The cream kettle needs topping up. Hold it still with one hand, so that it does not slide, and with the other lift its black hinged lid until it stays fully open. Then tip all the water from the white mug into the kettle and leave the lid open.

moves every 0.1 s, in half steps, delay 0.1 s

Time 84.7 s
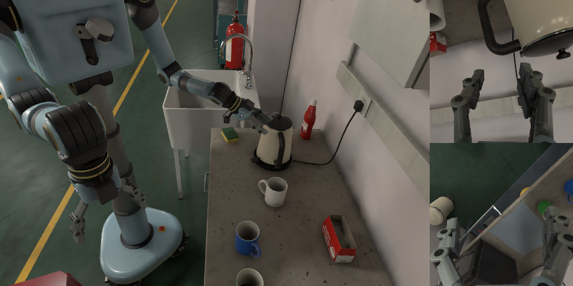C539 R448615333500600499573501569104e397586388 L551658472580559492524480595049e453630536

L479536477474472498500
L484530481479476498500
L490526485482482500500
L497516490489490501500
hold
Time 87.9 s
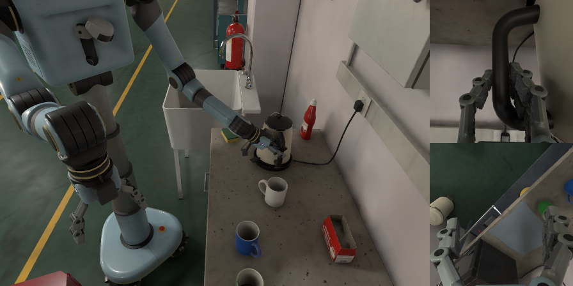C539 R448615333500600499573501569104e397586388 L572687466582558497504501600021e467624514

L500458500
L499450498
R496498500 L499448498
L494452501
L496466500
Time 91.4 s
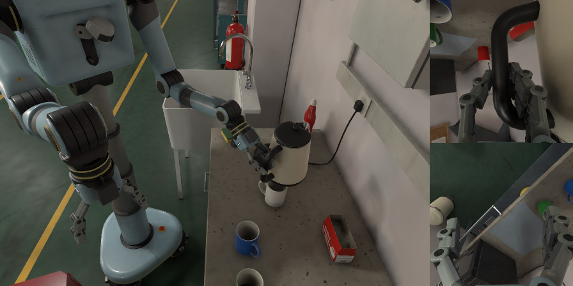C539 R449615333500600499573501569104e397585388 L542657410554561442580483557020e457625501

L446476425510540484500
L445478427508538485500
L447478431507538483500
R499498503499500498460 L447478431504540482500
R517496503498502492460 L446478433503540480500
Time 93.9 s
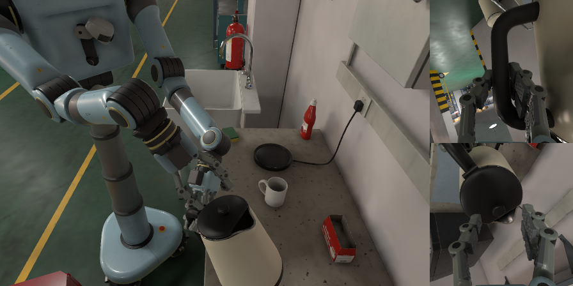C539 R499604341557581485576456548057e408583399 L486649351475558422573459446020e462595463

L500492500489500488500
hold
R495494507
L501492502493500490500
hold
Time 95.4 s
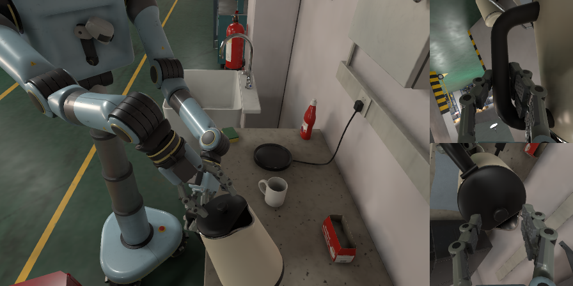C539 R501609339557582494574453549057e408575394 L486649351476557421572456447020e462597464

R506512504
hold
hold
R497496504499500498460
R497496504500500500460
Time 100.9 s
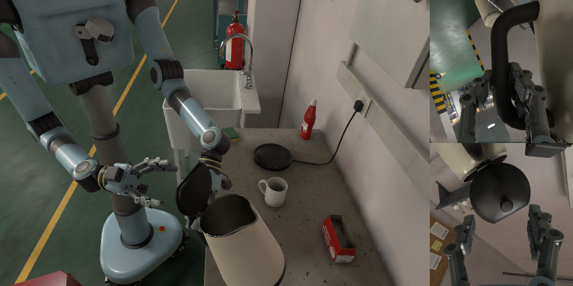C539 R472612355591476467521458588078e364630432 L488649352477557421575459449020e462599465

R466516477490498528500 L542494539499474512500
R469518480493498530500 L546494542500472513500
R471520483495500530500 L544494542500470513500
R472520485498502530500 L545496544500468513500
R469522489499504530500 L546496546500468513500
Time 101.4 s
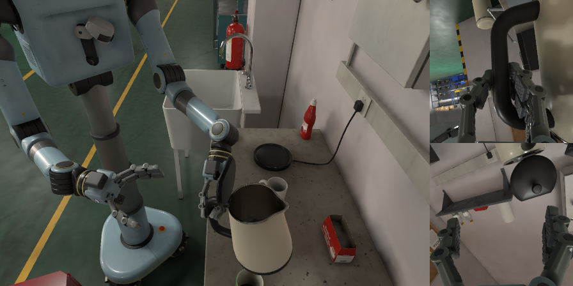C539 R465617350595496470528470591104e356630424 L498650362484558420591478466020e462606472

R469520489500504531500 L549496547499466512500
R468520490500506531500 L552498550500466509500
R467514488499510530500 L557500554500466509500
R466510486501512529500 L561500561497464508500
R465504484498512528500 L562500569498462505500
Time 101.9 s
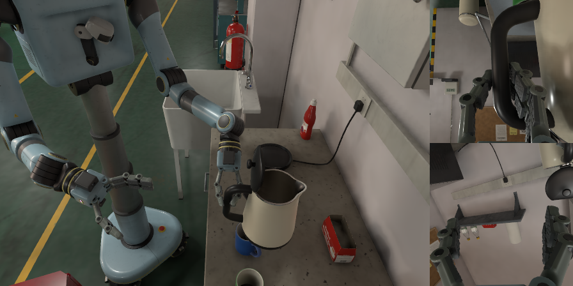C539 R457623346591521465539479590104e351630421 L511651373496557418600498494020e462614482

R464496482498514528500 L567502578498462501500
R460490480496516527500 L571502585499460498500
R460482478495518525500 L573504595500460491500
R462478479494518523500 L573502599501460488500
R469476482496516518500 L573502602503460485500
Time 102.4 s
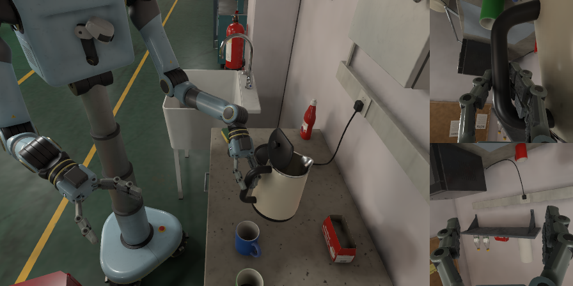C539 R448622340579541453554492584104e351629419 L527654393519557420596508528020e462622496

R476480488496512513500 L571502603507460483500
R485490492497508508500 L569506599510460479500
R492494497 L568508598510460479500
L564510593511460483500
L560512591512460485500
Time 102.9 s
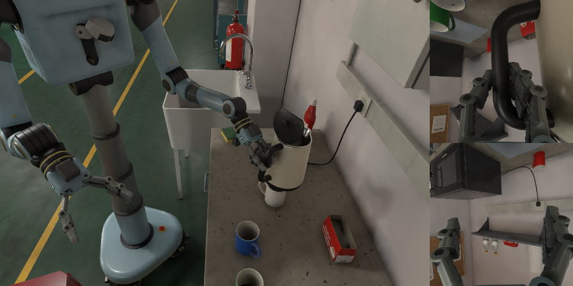C539 R443619337569547445562500578104e353629418 L545657417549556433580501559020e461627512

L557514585513460486500
L555516582512460489500
L552518579510460493500
L549518578508458494500
L545520578509458495500
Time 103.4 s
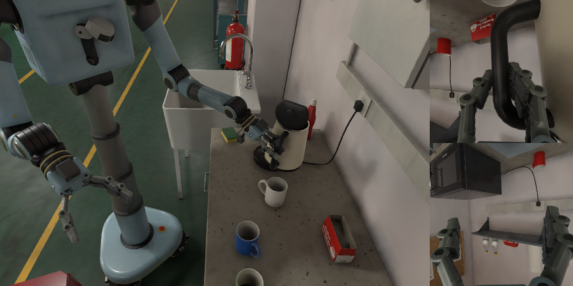C539 R443619337569547445562500578104e353629418 L560663438570556455555497583020e462627518

L541518576507458496500
L537518576505460497500
L534520575504460498500
L528522571505464497500
L522522561505470497500
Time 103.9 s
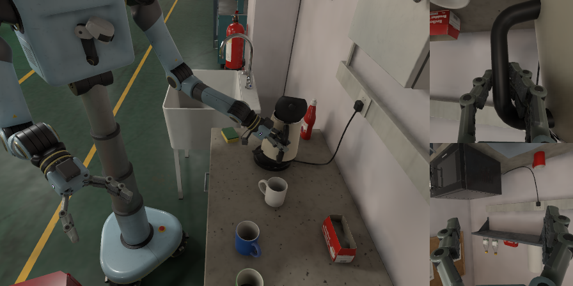C539 R443619337569547445562500578104e353629418 L570670456580556480523502597020e465626519

L514522545508480498500
L507522530509488500500
L499512516511494499500
L496500506
L496492502
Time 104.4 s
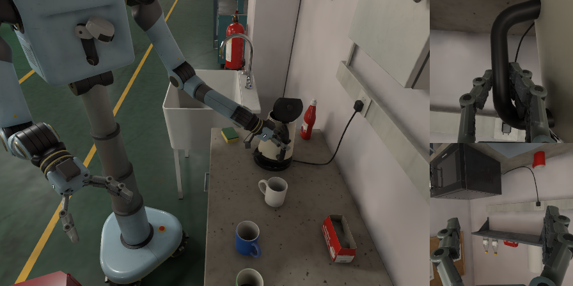C539 R444619337569547445562500578104e353629418 L574677465583555491507505600019e467625519

L496492502514500502500
L495494503518500504500
L496492502518500504500
L496492502514500502500
L496492502513500500500
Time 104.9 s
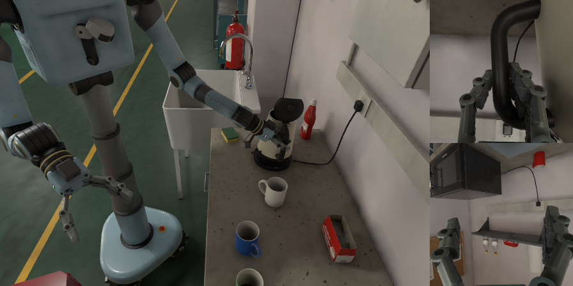C539 R444619337569547445562500578104e353629418 L574677465581558494507501600019e468625518

hold
L494492501512500501500
L496490500
L496490500512500501500
L496492502
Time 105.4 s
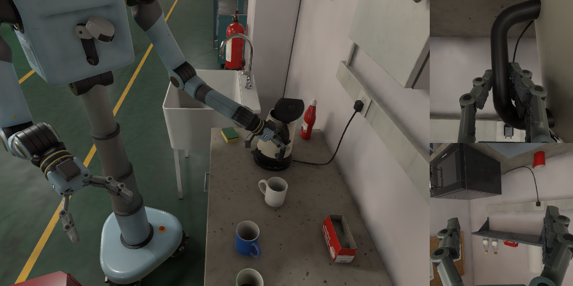C539 R444619337569547445562500578104e353629418 L574677465581559495507499600019e468624517

hold
hold
hold
R497500499
R496500497
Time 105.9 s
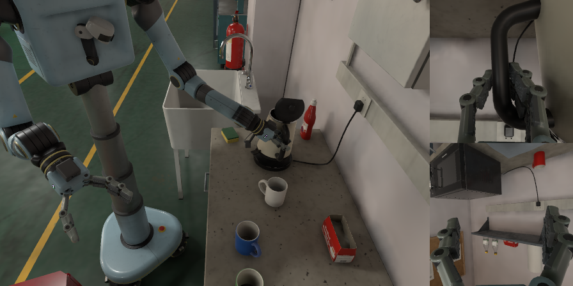C539 R444619337569547445562500578104e353629418 L574677465581559496507498600019e468624517

hold
R496498500
hold
hold
L495504503511500495500
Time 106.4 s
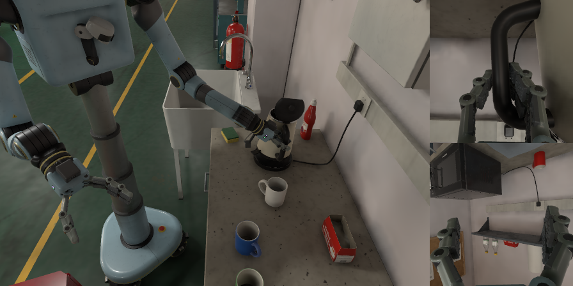C539 R444619337569547445562500578104e353629418 L574677465581559496507498600019e468624517

L492516502510500488500
L490524503510500488500
L489522501509500491500
L490516503
L489514501510500497500
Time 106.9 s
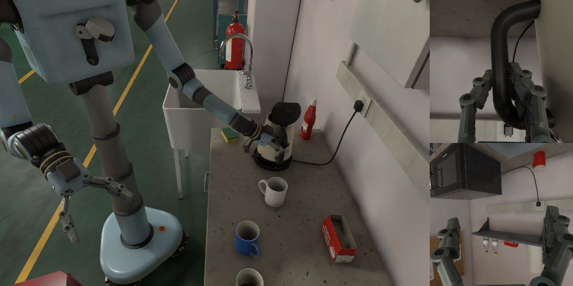C539 R444619337569547445562500578104e353629418 L573682466585553496506498600019e467625515

L491510500510500497500
L494514501499500498531
hold
hold
hold
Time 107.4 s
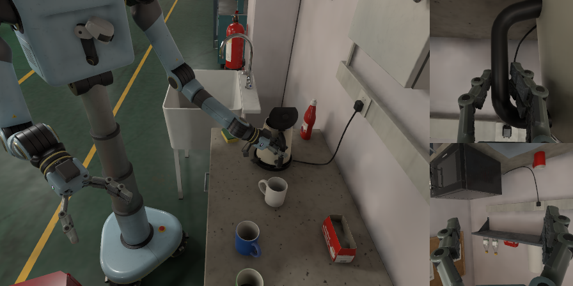C539 R443619337569547445562500578104e353629418 L573686465586551494507501600030e467625514

L496506502
hold
hold
hold
hold
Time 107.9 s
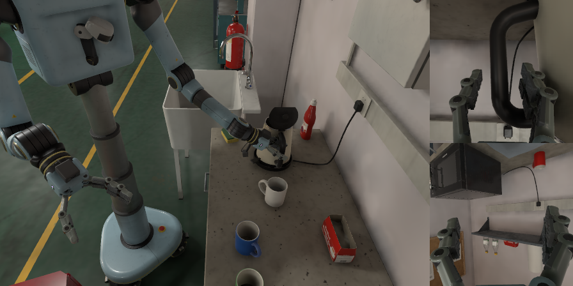C539 R443619337569547445562500578104e353629418 L572686466585552495507498600054e467625514

hold
L500502500
hold
hold
hold
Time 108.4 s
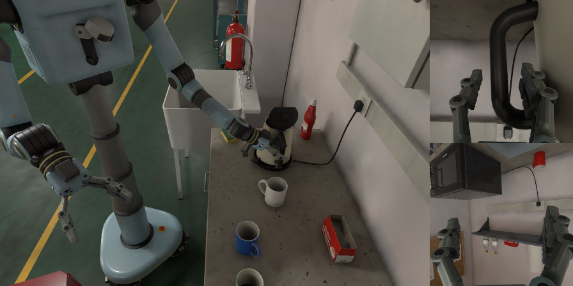C539 R443619337569547445562500578104e353629418 L572686466585552495506498600054e467624514

L483490502
L462478501
L440464497
L431454488501502502540
L433450467502504508540
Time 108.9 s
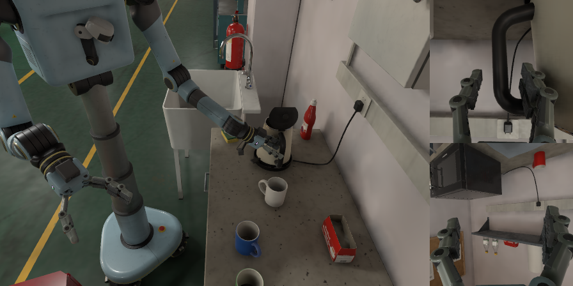C539 R443619337569547445562500578104e353629418 L566683465585552495506498600054e460628518

L443448442500508513540
L455448422499512516539
L461450415501514520500
L464450417503514519500
L466450425502514517500
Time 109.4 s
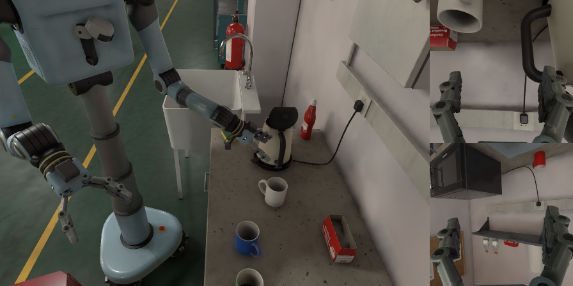C539 R443619337569547445562500578104e353629418 L552671452578561490514499599104e452630514

L473460444500512513500
L483472459499510512500
L494484479
hold
hold
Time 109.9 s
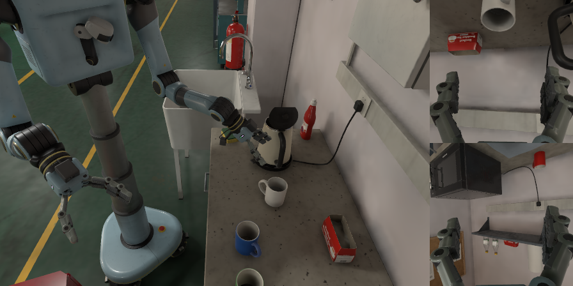C539 R443619337569547445562500578104e353629418 L547662438570570484523500597104e453628505

hold
R500502500 L499502503
R500512500e499514498 L501512502e500514500
R500528500e499530498 L500528500e500530500
R498544501e499544498 L500544500e500544500
R500552500e498548501 L500554500e498546501
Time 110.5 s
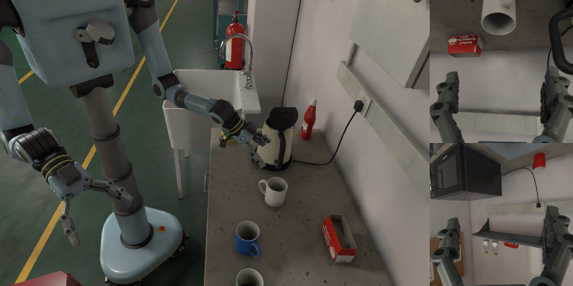C539 R443623337569547445562500578104e353631418 L547666439570570484523500597104e453630505

R498556501e497548504 L498556501e500546500
R501550502e499546503 L498550501e500546500
R499544503e500544500 L500542500e500546500
R500542500e501544497 L500542500e500546500
R500544500e499544498 L500542500e500546500
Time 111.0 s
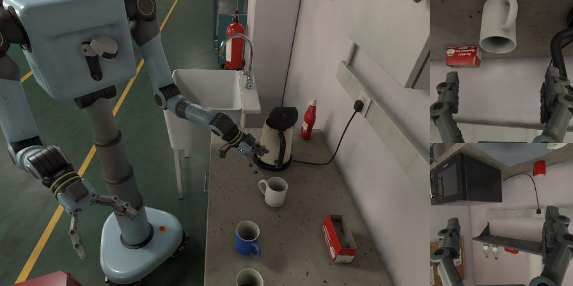C539 R443635337569547445562500578104e353643418 L547679439570570484523500597104e452642505

R500544500e501544497 L498544501e500546500
R498544501e500546500 L498544501e500546500
R498544501e499546498 L500544500e500546500
R498538501e501544497 L500538500e502546499
R500526500e504538494 L500526500e502540499
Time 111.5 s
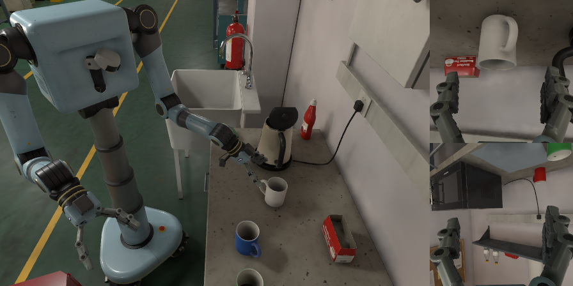C539 R443647337569547445562500578104e352654418 L547690438570570484523500597104e452653505

hold
hold
hold
hold
hold
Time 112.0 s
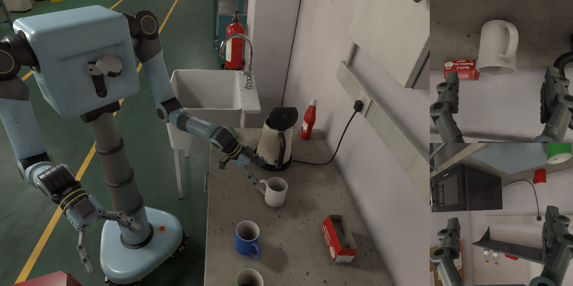C539 R443649337569547445562500578104e353659417 L547692438570570484523500597104e453658505

L502504499
L514514493
L529528487
L546542481
L553552482
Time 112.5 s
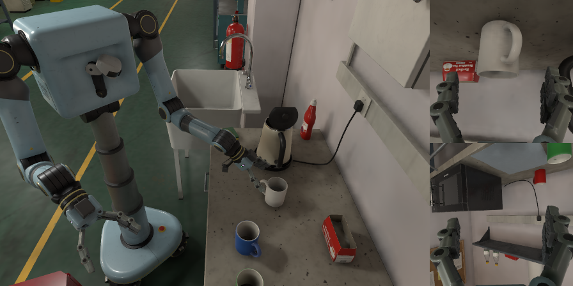C539 R443649337569547445562500578104e353659417 L551696437570570484523500597104e455657504

L554552483
L548548489
L538538492
L531530495
L516516496
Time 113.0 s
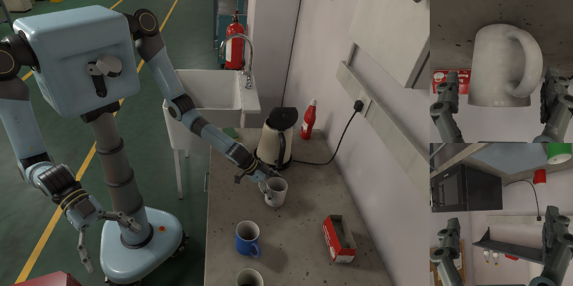C539 R443649337569547445562500578104e353659417 L563708433570569484523500597104e467650497

L506506499500500500500
hold
L498498501500500500460
L500498500500500500460
L500500500500500500460
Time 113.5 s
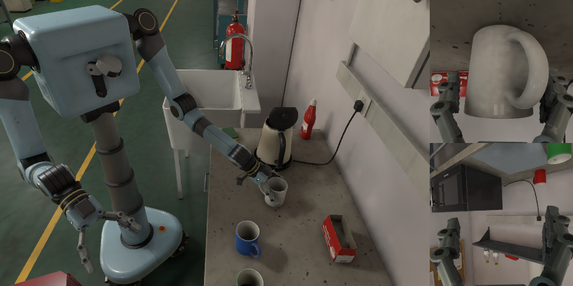C539 R443649337569547445562500578104e353659417 L564709433570570484523500597097e469648495

L500500500500500500460
L498500501500500500490
L498500501500500500490
L500498500502500499490
L500488500
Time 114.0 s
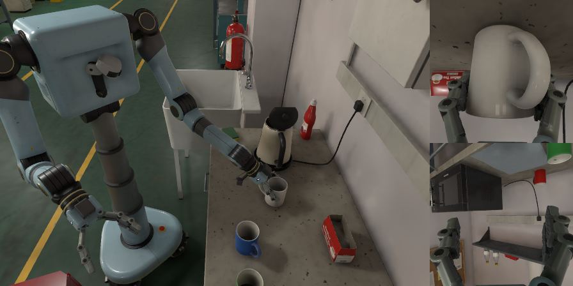C539 R443649337569547445562500578104e353659417 L564709433570569483523500597078e469648495

L500474500
L500460500
L500454500
L498458501
L500466500
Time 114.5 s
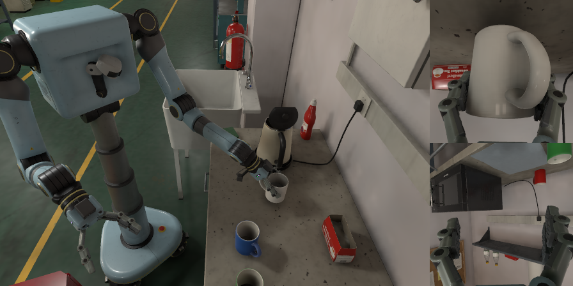C539 R443649337569547445562500578104e353659417 L564702433570570484523499597078e468649496

L500482500
L500490500
hold
hold
hold
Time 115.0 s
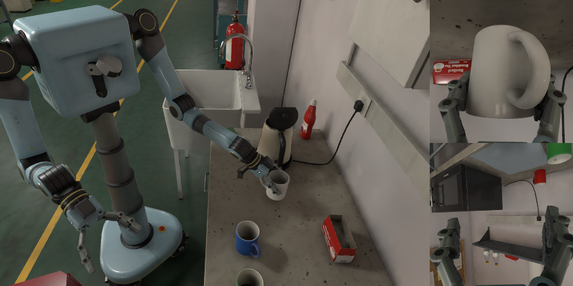C539 R443649337569547445562500578104e353659417 L564699433570569484523500597078e468650497

L504478503500502500500
L512458505500504500500
L524432512498508501500
L531420518498514501500
L537406524498520501500
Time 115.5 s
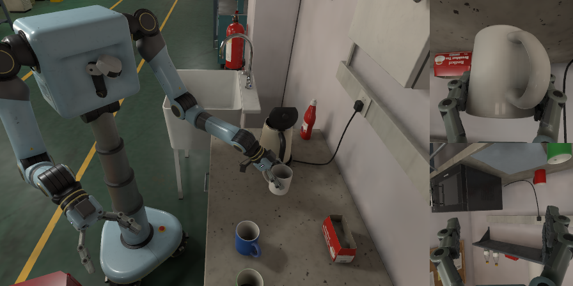C539 R443649337569547445562500578104e353659417 L567691434569570481526500596078e470650499

L539398527499522498500
L538392530499524498500
L533390530499526498500
L530388532497530499500
L529388535499530498500
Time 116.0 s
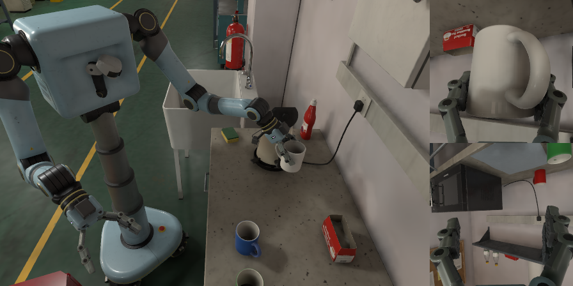C539 R443649337569547445562500578104e353659417 L576666441564570467545501589078e481646510

L530392541500530500500
L532396544500530500500
L536402553500530500500
L543408561500530500500
L549422574500528500500
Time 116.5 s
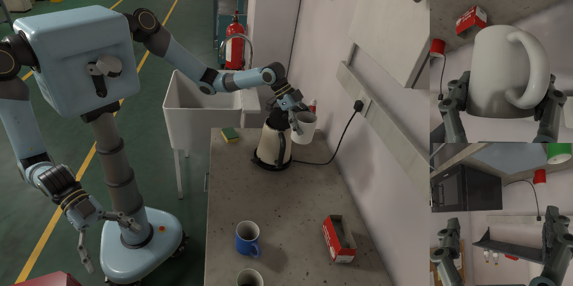C539 R443649337569547445562500578104e353659417 L584642451553570452567501574078e496635524

L553434581499528498500
L551454591499528498500
L546470598499530498500
L533492604500534500500
L520510604502536499500
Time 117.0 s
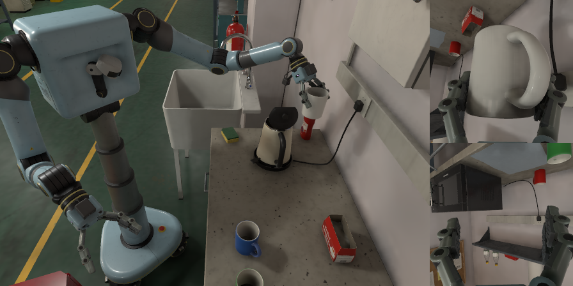C539 R443649337569547445562500578104e353659417 L596630472538569439584501554078e506618539

L501528598502536499500
R498500501 L486542590501538497500
L470552583502538499500
L462556576502538499500
L453562571502538499500
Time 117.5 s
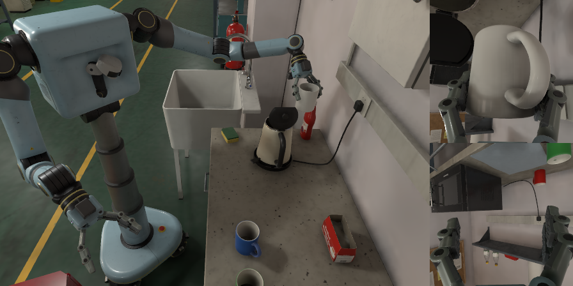C539 R443649337569547445562500578104e353659418 L594640495517570430597501524078e507611551

L449564567505538497500
L455552552512532489500
L465534538520522483500
L478512518524512477500
L488498506526504476500
